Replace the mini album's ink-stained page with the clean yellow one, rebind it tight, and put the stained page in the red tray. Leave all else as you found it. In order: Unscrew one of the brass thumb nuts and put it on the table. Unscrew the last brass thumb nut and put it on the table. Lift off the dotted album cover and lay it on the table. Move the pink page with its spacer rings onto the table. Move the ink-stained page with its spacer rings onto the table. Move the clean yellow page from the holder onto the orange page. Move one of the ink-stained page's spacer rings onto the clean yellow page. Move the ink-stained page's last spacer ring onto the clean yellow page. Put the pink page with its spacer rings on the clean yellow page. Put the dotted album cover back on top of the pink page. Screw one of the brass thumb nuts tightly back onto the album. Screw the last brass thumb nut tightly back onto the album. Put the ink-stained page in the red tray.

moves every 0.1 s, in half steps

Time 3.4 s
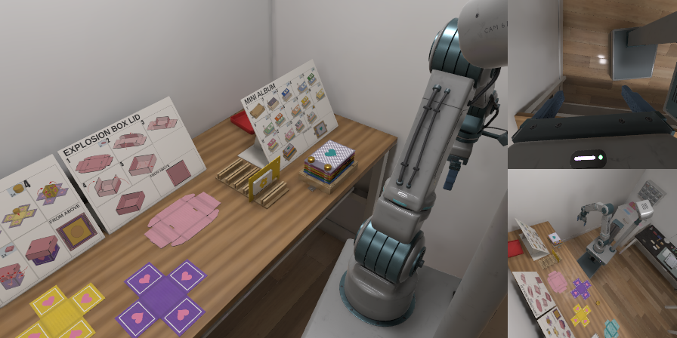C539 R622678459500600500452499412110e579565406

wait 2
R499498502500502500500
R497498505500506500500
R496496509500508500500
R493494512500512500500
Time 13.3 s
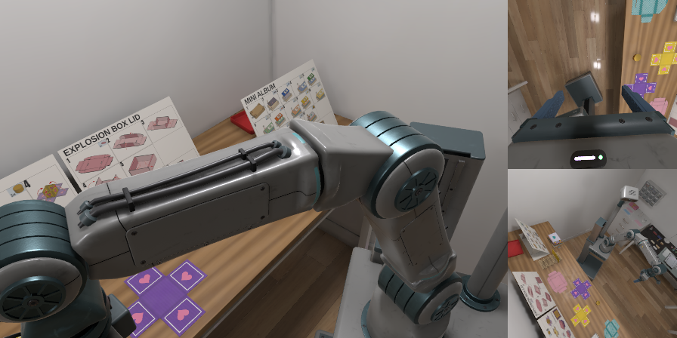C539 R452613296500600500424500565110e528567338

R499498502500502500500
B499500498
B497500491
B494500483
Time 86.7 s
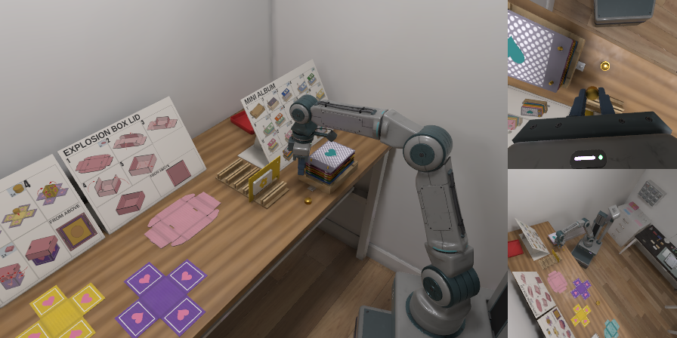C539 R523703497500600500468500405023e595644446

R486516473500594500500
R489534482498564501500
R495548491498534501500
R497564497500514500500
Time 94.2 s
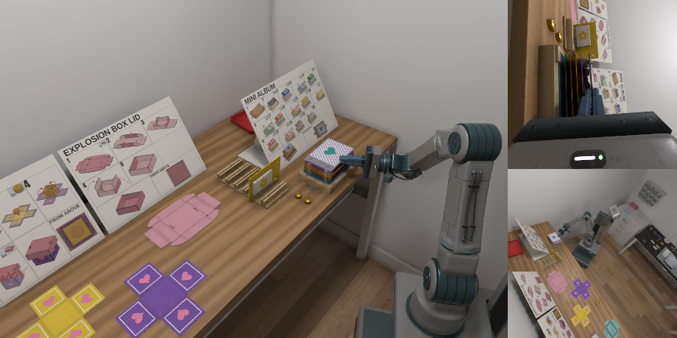C539 R557706515402500519500400500002e622641445

hold
hold
R500490500
R500478500
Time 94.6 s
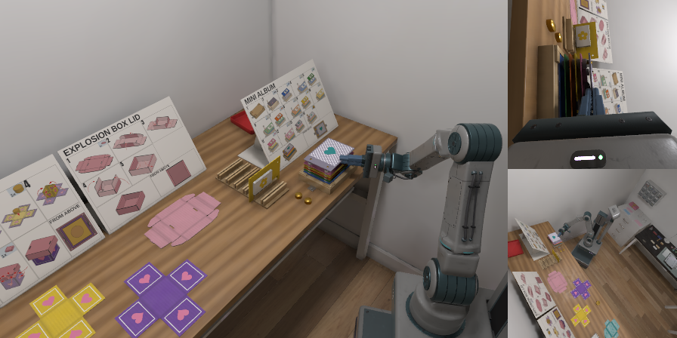C539 R557705515402500518500400500002e622641445

R502472501
R510474506500502500500
R530484519501506502500
R550492530501510502500
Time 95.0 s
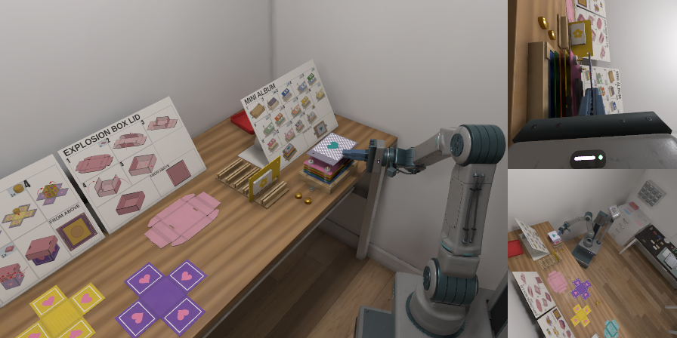C539 R561700517402500521500400500002e622639442

R573502546500512500500
R585502553500514500500
R598502560500518500500
R598504560500518500500
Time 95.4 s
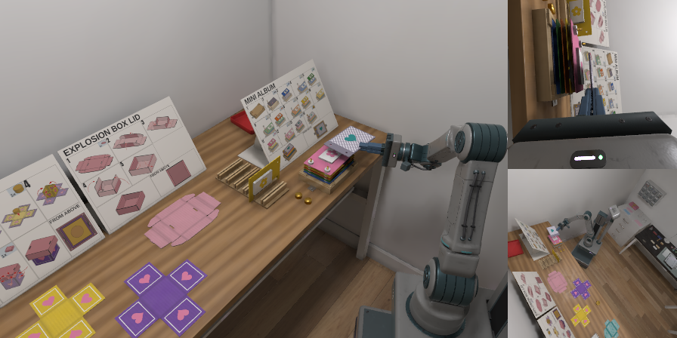C539 R578701528405500531500400500002e626641445

R600502559502518499500
R598504560500518500500
R590506554500516500500
R580514548500514500500
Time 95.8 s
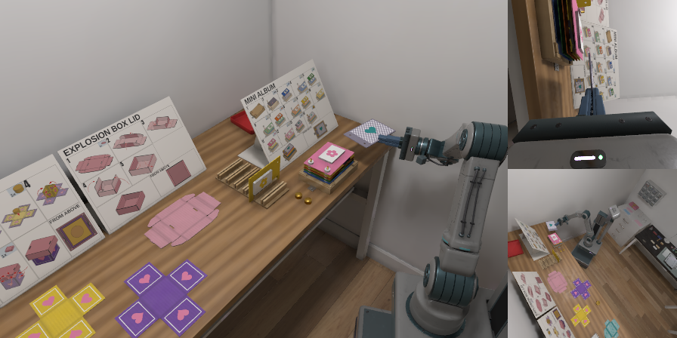C539 R597702540409500541500400500002e632645450

R558528536500510500500e531522529
R537540523500508500500
R515552510
R505562503
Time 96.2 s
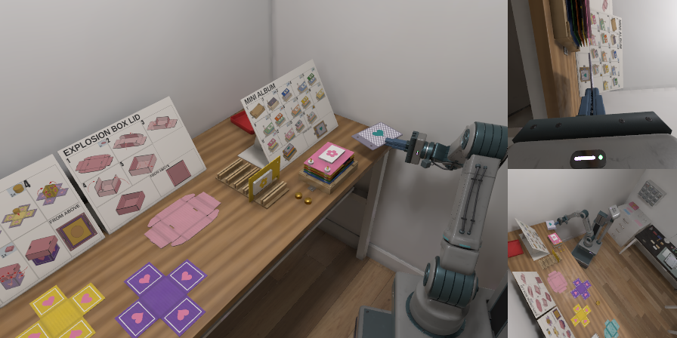C539 R604711544411500545500400500002e637649456

R498566501
R498564499
R499560498
R500554500
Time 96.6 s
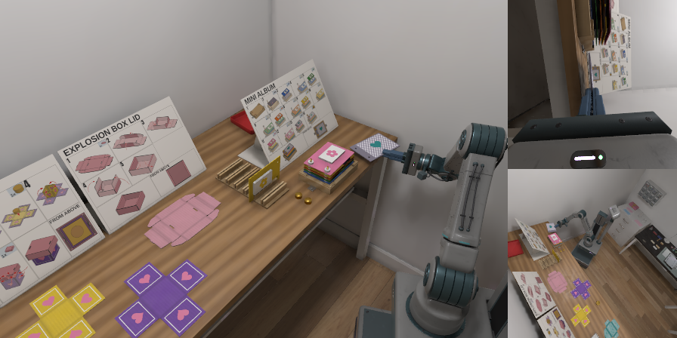C539 R604723544411500545500400500002e639655463

R500540500
R500524500
hold
R500504500500500500512
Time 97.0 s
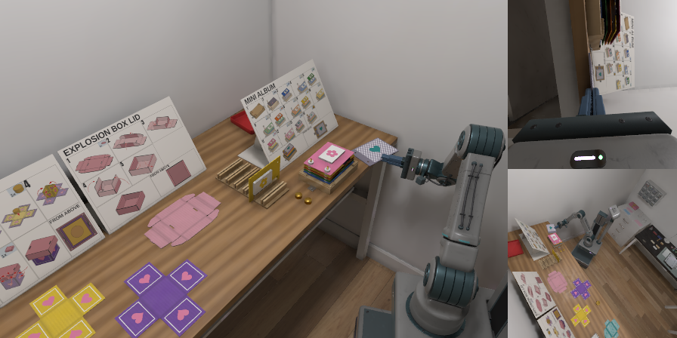C539 R604728544411500545501400500003e641658467

hold
hold
hold
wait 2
R507500490
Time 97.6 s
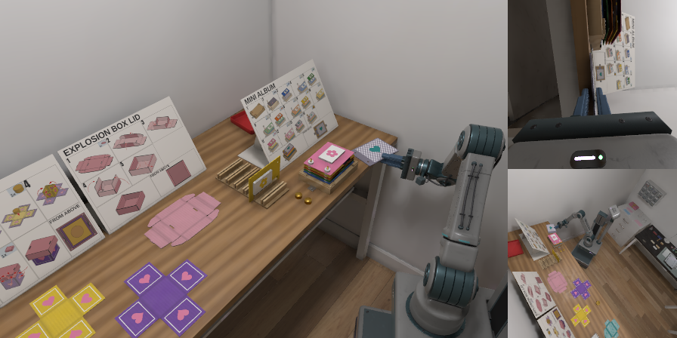C539 R604728544411500545500400500014e641658467

R513500480
R521498469
R519494466499500496500
R517478472495500489500
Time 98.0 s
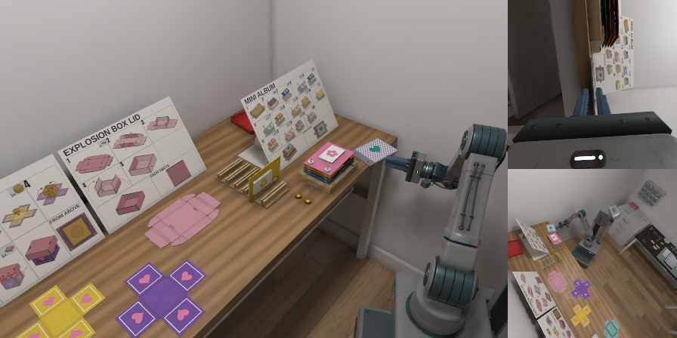C539 R607728539411501546499400500014e642656464

R510458485490500480500
R507434494483498467500
R507416494478500458540
R506410492475500455540
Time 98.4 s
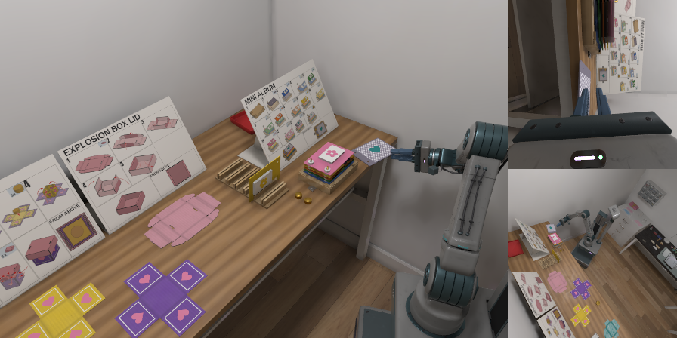C539 R609716537413524544479403511022e634645450

R500416492475500455540
R480436489474502459516
R454456486475504461500
R426476481473506462500
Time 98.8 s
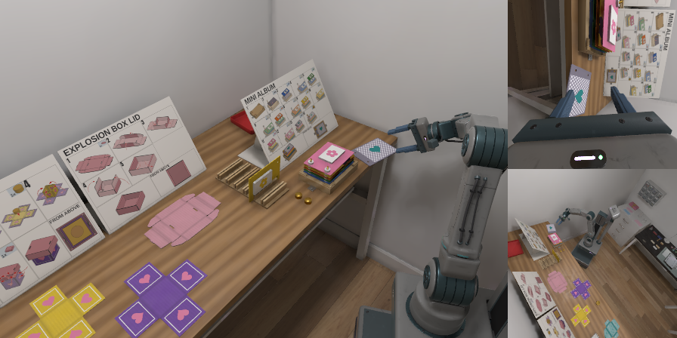C539 R605703534426555538452417527069e624637435

R405488479470506461500
R389492475468508459500
R385492474465510458500
R385492474467512455500
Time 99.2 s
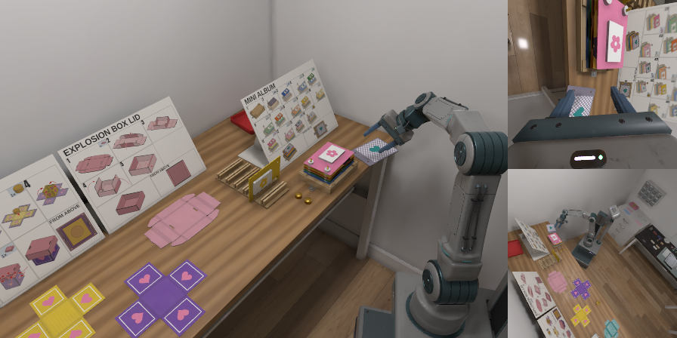C539 R585701529447581526433441545069e616635428

R387492473469514455500
R388492471469514455500
R390490470471514454500
R402490475474512458500e442528568
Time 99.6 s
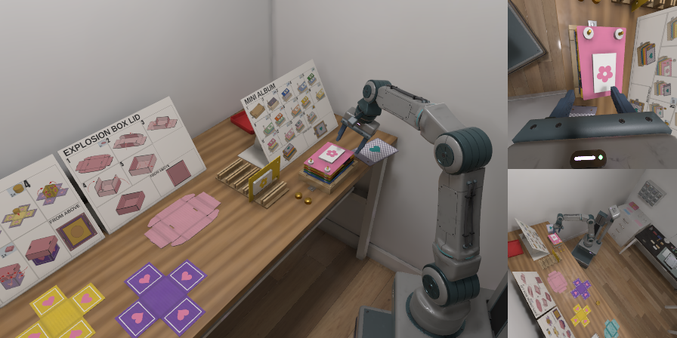C539 R562698523478597511424476561069e607638435

R413490479479510462500e442532566
R440494486484508473500
R459496488491506484500
R484498494496502493500
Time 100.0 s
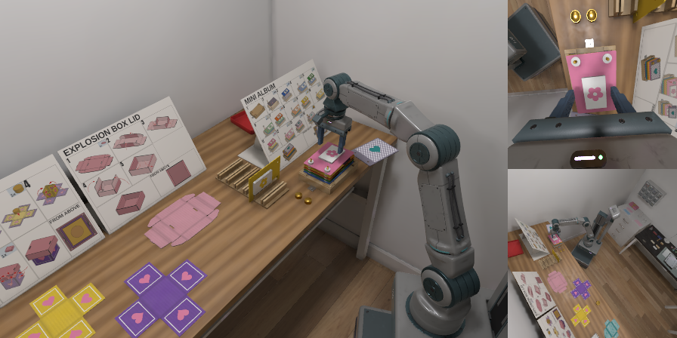C539 R549697520499600501425499567069e597643446

hold
hold
hold
hold
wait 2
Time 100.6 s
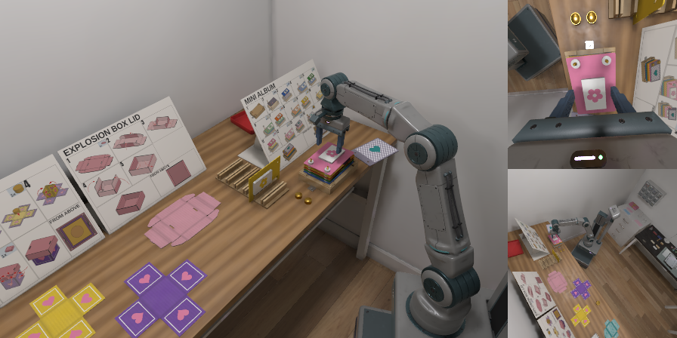C539 R548697519500600500425500567069e596643446

R500510500
R499524502
R499544502500498500500
R499554502500496500500
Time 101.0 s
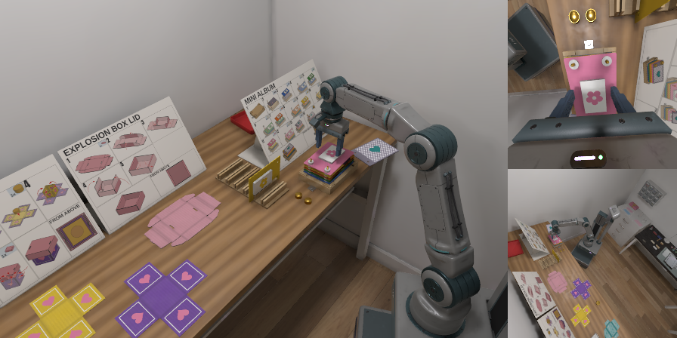C539 R548701520500600500425500566069e596644446

R498550501
R500536500
R500520500
hold
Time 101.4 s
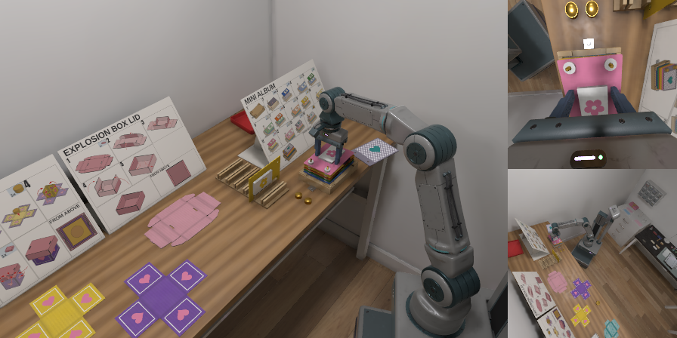C539 R548709520500600500424500565069e596644447

R500500500
R500498500500500500485
hold
R500500500
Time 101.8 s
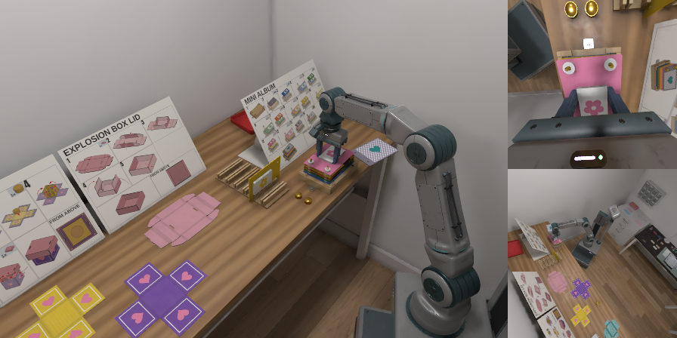C539 R548709520500600500424500565056e596644447

hold
R500500500500500500494
hold
hold
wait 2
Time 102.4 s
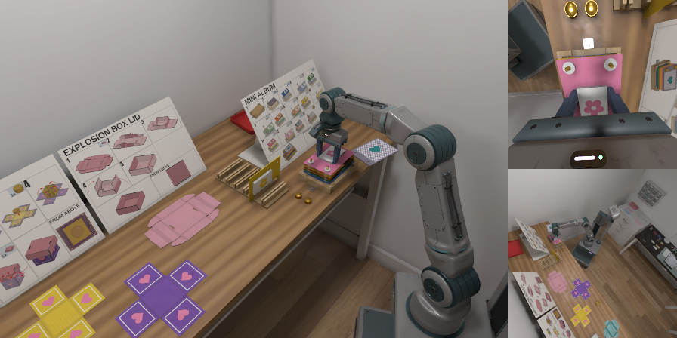C539 R548709520500600500424500565055e596644447

R500492500
R500480500
R500466500
R499460498
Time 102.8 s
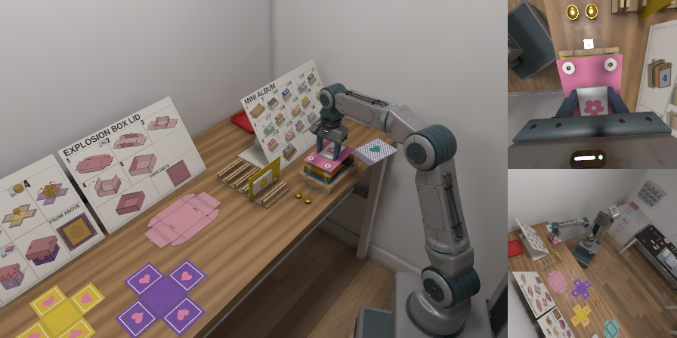C539 R548705520500600500424500565055e596644446

R493468491
R485482483
R472492468
R460498453
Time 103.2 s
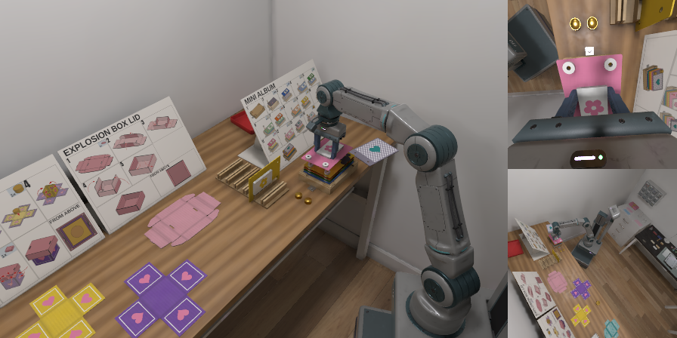C539 R544701515500600500424500565055e596643445

R447500438
R439500430
R433498423
R432500421498502501500
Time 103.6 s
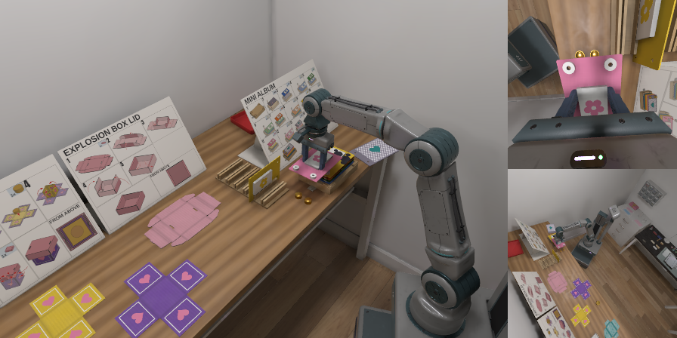C539 R532701501500600500424500565055e594641438

R432504421
R435506423
R435512423
R435516425
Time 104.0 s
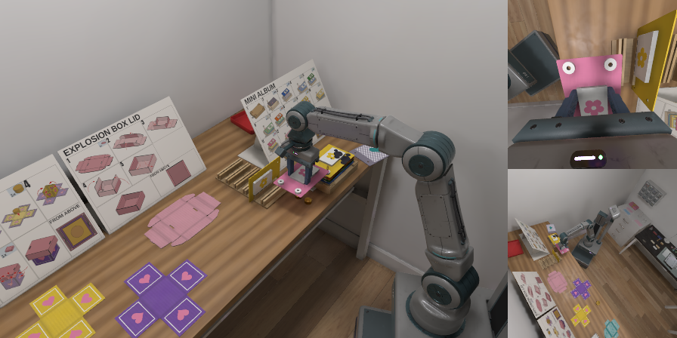C539 R519703485500600500425500566055e590640434

R433522425
R433526425e478506494
R435528423e474508497
R435526425
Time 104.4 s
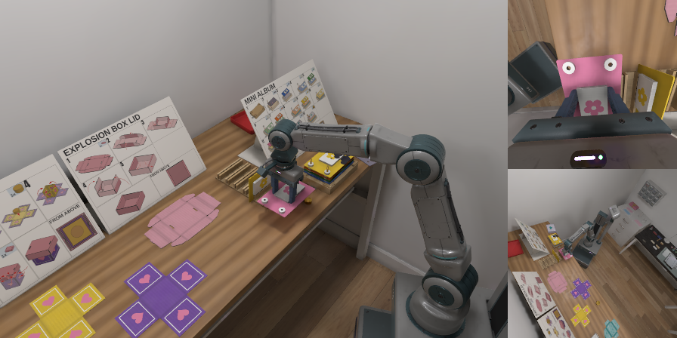C539 R506708470500600500425500566055e586642432

R435526425500502500500
R435526425
R435528423
R435528425
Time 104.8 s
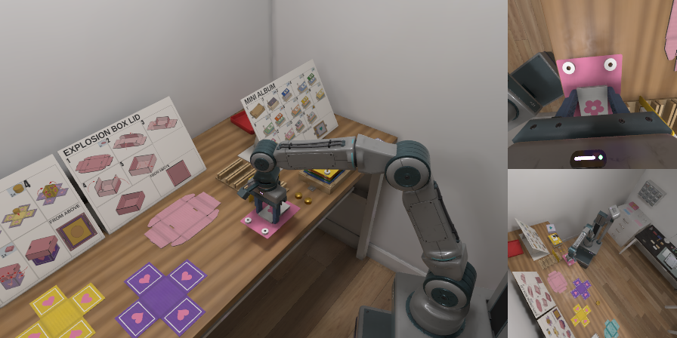C539 R493714454500600500425500567055e578644430

R435528425
R436526426
R438528428
R444530433
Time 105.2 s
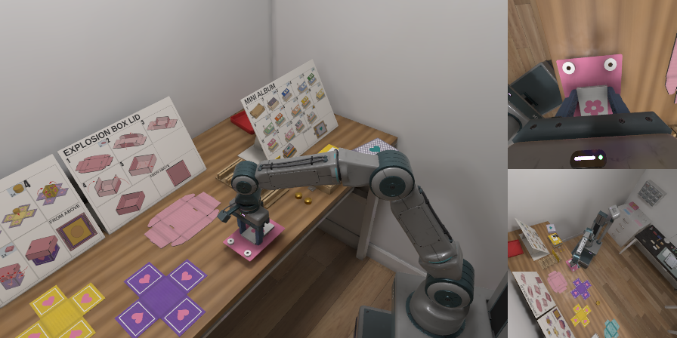C539 R481719439500600500425500567055e568649427

R453534444
R466538460
R479534477
R490526488
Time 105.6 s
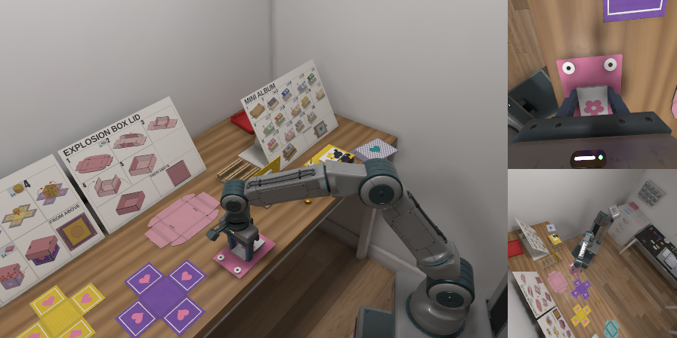C539 R475726432500600500425500566055e561653425

R497514497e496504507
R500504500500502500513
hold
hold
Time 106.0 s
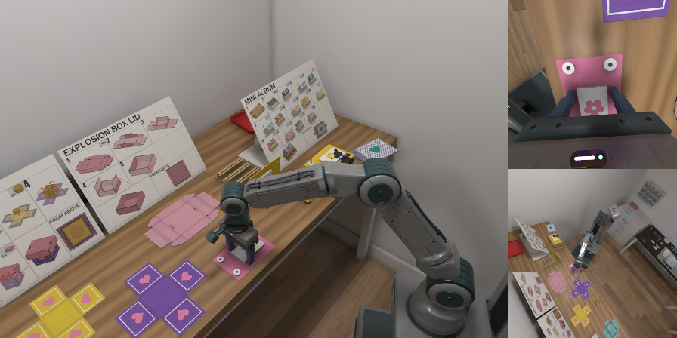C539 R474727431500600500426500567068e561653426

R500500500
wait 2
R500488500
R502476501
R511468509
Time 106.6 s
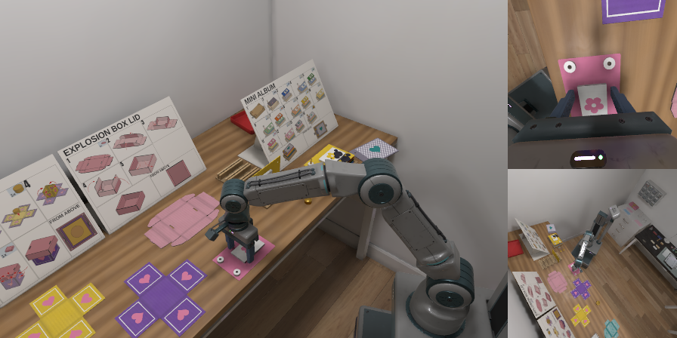C539 R475725432500600500426500567068e561653426

R523470525
R540474547
R556476567
R571472584
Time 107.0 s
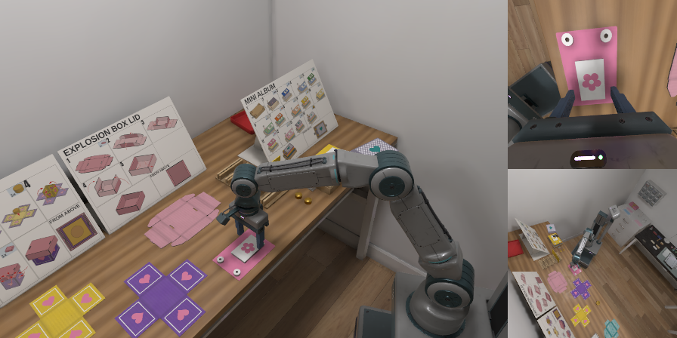C539 R483719442500600500426500567068e568649427

R580470592
R582470593
R582470593
R583470595
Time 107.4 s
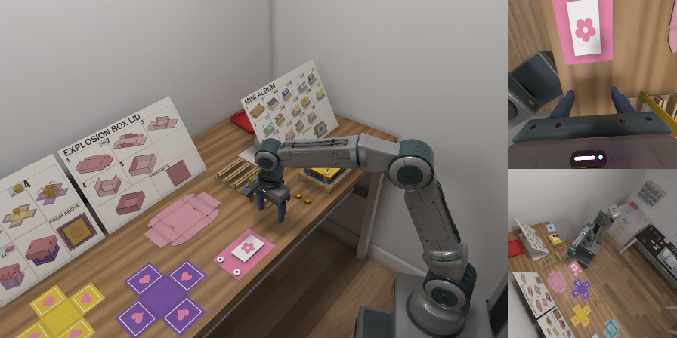C539 R500713461500600500426500567068e580643430

R583470595
R581472596
R581470596e538492518
R583470595
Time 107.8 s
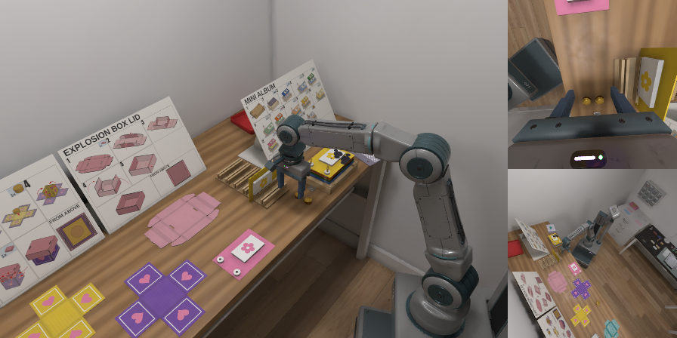C539 R514708478500600500426500567068e588641433

R583470595
R580474592
R580478594
R583482595
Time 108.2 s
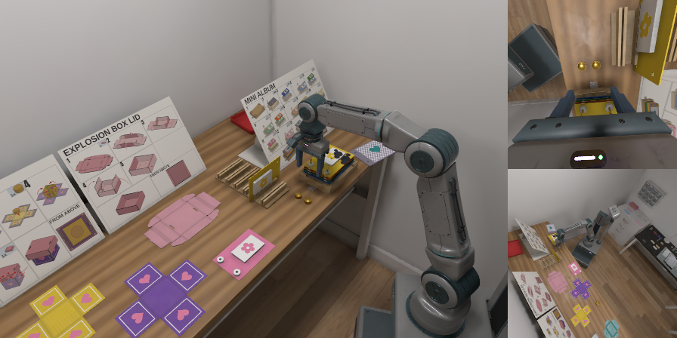C539 R532702500500600500426500567068e593641437

R580484594
R574488585
R564490574
R548494553
